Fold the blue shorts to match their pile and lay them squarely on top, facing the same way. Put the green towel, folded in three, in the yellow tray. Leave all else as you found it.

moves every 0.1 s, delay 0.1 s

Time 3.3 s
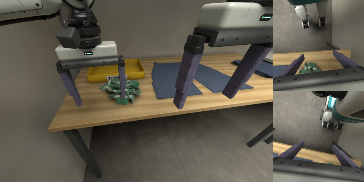C537 R540541298500600500403500475128e606482264 L471559317500600500403500475128e413503271 E486537

hold
E491500
E467499
E434498
E402497
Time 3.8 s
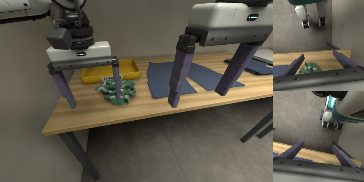C537 R534541301500600500405500468128e603482272 L465559315500600500405500468128e410503265 E481537

E379497
E370496
E376496
E397497
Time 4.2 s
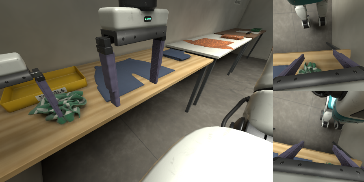C536 R494542308500600500433500425128e569483318 L427559286500600500433500425128e404503216 E452536

E431498
hold
hold
hold
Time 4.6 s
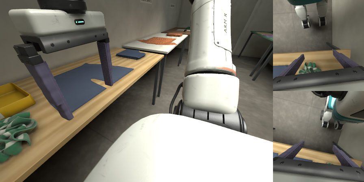C535 R471542303500600500458500409128e539483334 L413559262500600500458500409128e412503188 E435535

hold
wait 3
E508504
E530515
E562531
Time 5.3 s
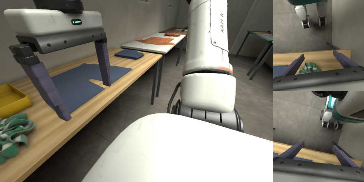C536 R471542303500600500458500409128e539483334 L413559262500600500459500409128e412503188 E434536

E594548
E621562
E638570
E644572
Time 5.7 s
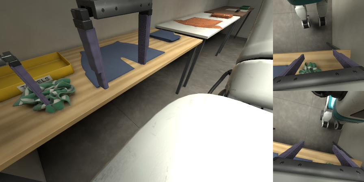C546 R498538310500600500430500429128e573479316 L430556292500600500430500429128e403500222 E455546

E637569
E618560
E590545
E555527
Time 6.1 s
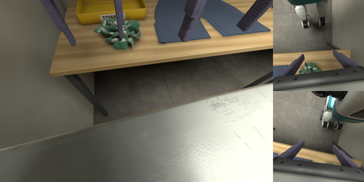C561 R540533304500600500403500475128e606474270 L471551323500600500403500475128e413495278 E486561

hold
hold
hold
hold
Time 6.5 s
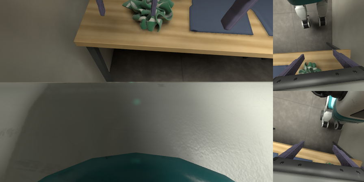C568 R556532294500600500400500500128e612473245 L494549330500600500400500500128e426493300 E500569

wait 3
R500497500e500497500 L500497500e500497500
R500491500e500491500 L500491500e500491500
R500484500e500484500 L500483500e500484500
R500478500e499480500 L500478500e500479500
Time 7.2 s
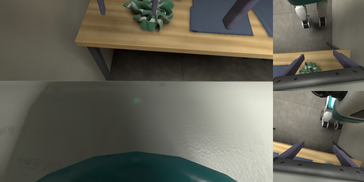C569 R556531294500600500400500501128e612473244 L495549330500600500400500501128e426493300 E500569

R500474500e499478499 L500475500e501478499
R500476500e499479499 L500476500e501478499
R500479500e500480500 L500479500e500480500
R500481500e500480500 L500481500e500480500
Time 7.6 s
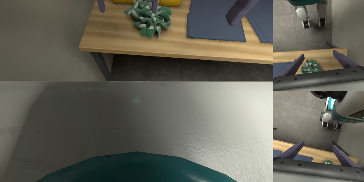C569 R556530294500600500400500501128e611472244 L495547330500600500400500501128e427492300 E500569

R500481500e500480500 L500481500e500480500
R500481500e500480500 L500481500e500481500
R500481500e500481501 L500481500e500481501
R500481500e500480501 L500481500e500481500
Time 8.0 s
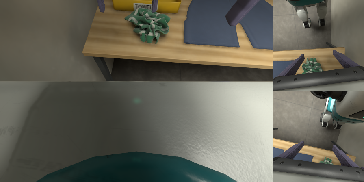C569 R556530294500600500400500501128e611472244 L495547330500600500400500501128e427493300 E500569

R500480500e500480500 L500480500e500480500
R500480500e500480500 L500480500e500480500
R500484500e501481500 L500484500e499481500
R500491500e501485501 L500490500e499486501
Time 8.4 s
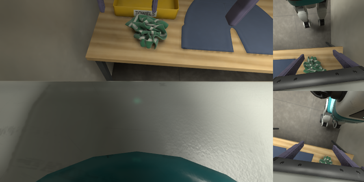C569 R556530294500600500400500501128e611472244 L495547330500600500400500501128e427493300 E500569

L500497500
hold
R500499500
hold
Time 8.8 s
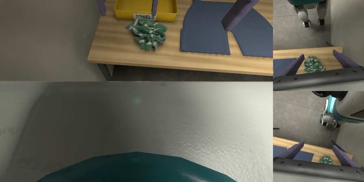C569 R556532294500600500400500501128e612473244 L495549330500600500400500501128e426493300 E500569

hold
E501495
E506474
E513445
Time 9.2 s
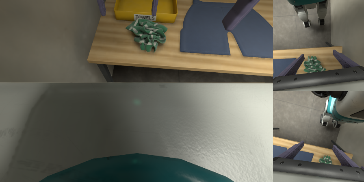C568 R556532294500600500400500501128e612473244 L495549330500600500400500501128e426493300 E500568

E519421
E520416
E515434
hold
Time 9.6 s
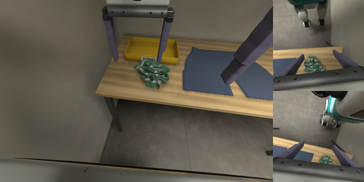C552 R559536285500600500400500507128e612477232 L501553325500600500400500507128e431498300 E504552

hold
hold
hold
hold
hold
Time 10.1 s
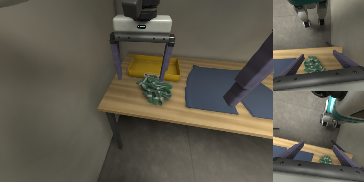C545 R561538282500600500401500510128e612479227 L503556323500600500400500510128e433500300 E506545

hold
B500500498
B500500494
B500500487
B500500480
L501500500 B500500473
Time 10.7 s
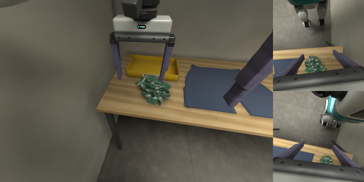C545 R561538282500600500401500510128e612479227 L503556323500600500400500510128e433500300 E506545

B500500467
B500500461
R501500500 B500500455
B500500449
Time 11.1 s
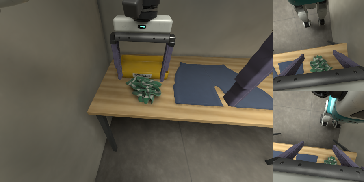C545 R561538282500600500401500510128e612479227 L503556323500600500400500510128e433500300 E506545

B500500443
R500500499 B500500438
L501500499 B500500434
B500500431
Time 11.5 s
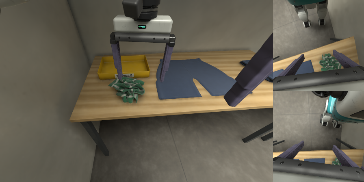C545 R561538281500600500401500510128e612480227 L503556323500600500400500510128e433500300 E506545

B500500427
B500500424
B500500421
B500500420
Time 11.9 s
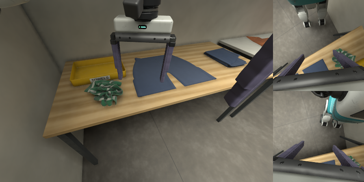C545 R561538281500600500401500510128e612480227 L504556323500600500400500510128e433500300 E506545

B500500418
B500500418
B500500417
B500500418
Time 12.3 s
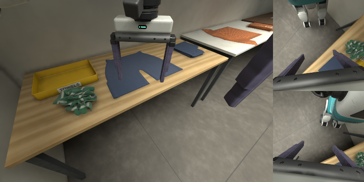C545 R561538281500600500401500510128e612480227 L504556323500600500400500510128e433500300 E506545

B500500419
B500500420
B500500422
B500500425
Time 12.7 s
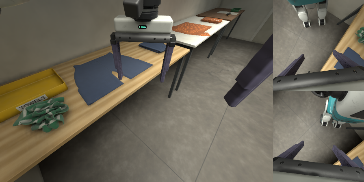C545 R561538281500600500401499510128e613480223 L504556323500600500400500510128e436500302 E506545

B500500429
R500500500 B500500432
B500500436
B500500441
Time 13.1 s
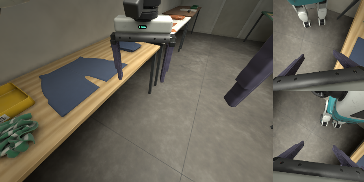C545 R561538281500600500401500510128e612480227 L504556323500600500400500510128e433500300 E506545

B500500446
B500500452
B500500457
B500500463
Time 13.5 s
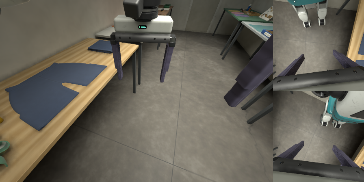C545 R561538281500600500401500510128e612480227 L504556323500600500400500510128e433500300 E506545

L499499501 B500500470
B500500477
R499500501 L499500500 B500500483
B500500489
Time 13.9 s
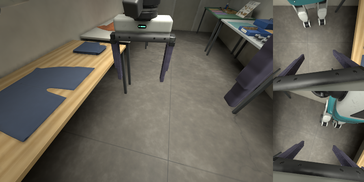C545 R561538281500600500401500510128e612480226 L503556323500600500400500510128e434500301 E506545

hold
B505500505
B513500514
B522500522
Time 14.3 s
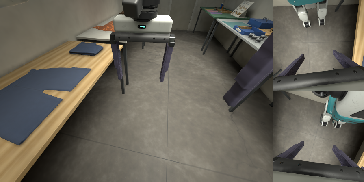C544 R561538282500600500401500510128e612480227 L503556323500600500400500510128e433500301 E506545

L499501503 B529501529
B537501537
R499500501 B544502544
R499500502 L499501501 B550502550
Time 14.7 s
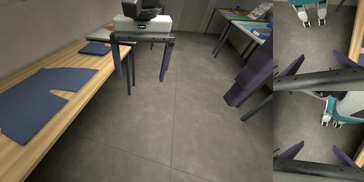C545 R561538282500600500401500510128e612480227 L503556323500600500400500510128e433500301 E506545

B555503556
B560504561
B564504565
B567504568
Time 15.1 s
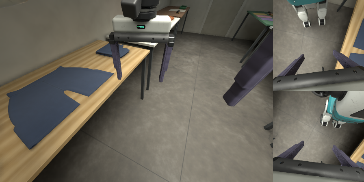C545 R561538282500600500401500510128e612479227 L503556323500600500400500510128e432500300 E506545

B568504569
B569505570
R499500500 B568505570
B567504569
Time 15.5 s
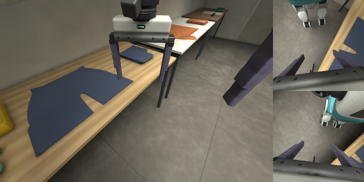C545 R561538282500600500400500510128e612479227 L503556323500600500400500510128e432500300 E506545

B565504566
B562504562
B557503558
B552502553
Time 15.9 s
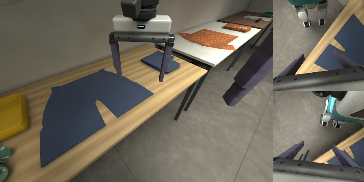C545 R561539282500600500401500510128e612479227 L503556323500600500400500510128e432500300 E506545

B546502547
B540502541
B532501534
L500499499 B525500525
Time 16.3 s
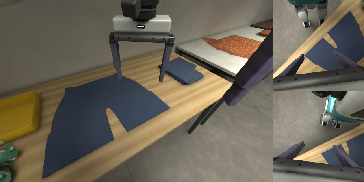C545 R561538282500600500401500510128e612479227 L503556323500600500400500510128e432500300 E506545

B517500516
R501500498 L502499499 B508500508
L501500499
hold
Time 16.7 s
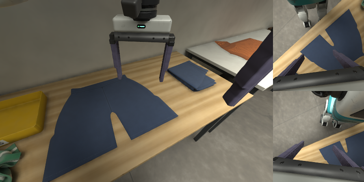C545 R561539282500600500400500510128e612479227 L503556323500600500400500510128e433500300 E506545

hold
R500500501
hold
hold
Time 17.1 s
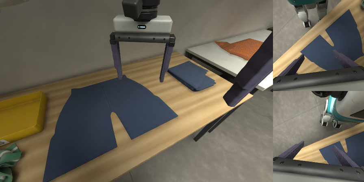C545 R561538282500600500401500510128e612479227 L503556323500600500400500510128e433500300 E506545

hold
B504500500
B513500500
B519500500
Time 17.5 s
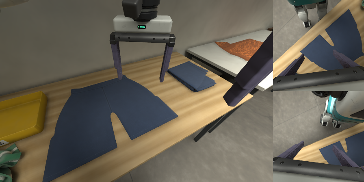C544 R561538282500600500401500510128e612479227 L503556323500600500400500510128e433500300 E506545

B516500500
hold
hold
hold
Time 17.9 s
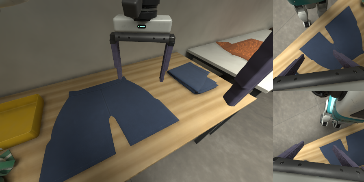C545 R561538282500600500401500510128e612479227 L503556323500600500400500510128e433500300 E506545

hold
hold
hold
hold
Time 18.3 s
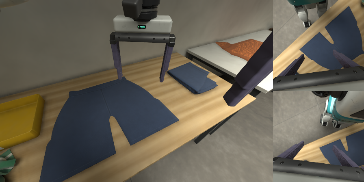C545 R561538282500600500401500510128e612479227 L503556323500600500400500510128e433500300 E506545

L496502510502499500496
L491505521504498500489
L487508532506498500500
L484511540508498500492
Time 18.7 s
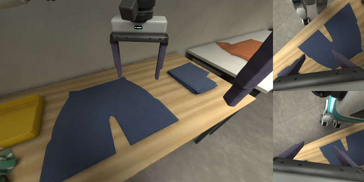C545 R561538282500600500401500510128e612479227 L501557329500600504400500508117e432501300 E506545

L483513543509497499500
L483515543509496499493
L484517541509497500500
L485517540509497500492
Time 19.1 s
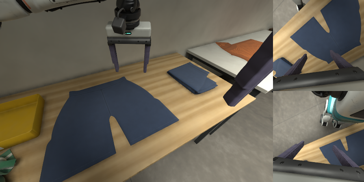C545 R561538282500600500401500510128e612479227 L493564348500599517400500503103e428505302 E506545

L486518539509496500500e495507502
L487519538509496500494
L487520536509497500500
L487522535509497500494
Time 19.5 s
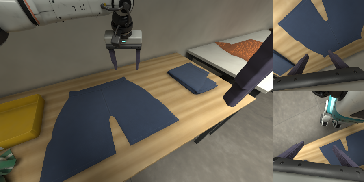C545 R561539282500600500401500510128e612479227 L487572365499596529400499498089e426509303 E506545

L488523534508497500500
L489525533508497500494
L490528532508497500500
L491530531507497500494
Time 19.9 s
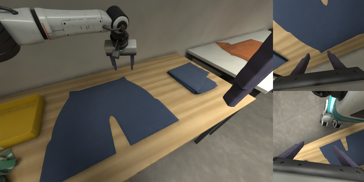C545 R561539282500600500401500510128e612479227 L482583380497592540400500493077e426516305 E506545

L492532530507498501500
L492533529507498501494
L493535528508497500500
L494536526508497500497
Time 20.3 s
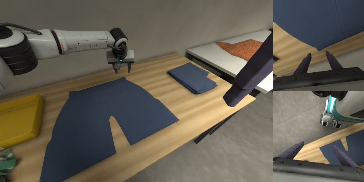C545 R561539282500600500401500510128e612479227 L478595392495588547400499490065e429525308 E506545

L496530520506498501500
L497521514504498500500
L499511507
L500504502501500500500
